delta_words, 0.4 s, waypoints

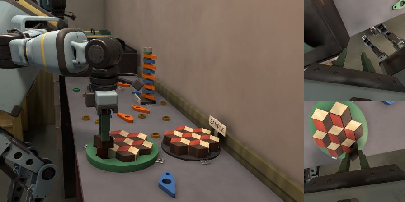R -108 314 712, 0 100 0, 29 0 -96, 26. L -491 200 1642, 0 100 1, -32 1 -95, 43. Base. Camera 401, 1 30 95, 100 -5 0

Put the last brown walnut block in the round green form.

R right 2 down 1 near 1 tipaway 0 close 4 L right 0 B500500500
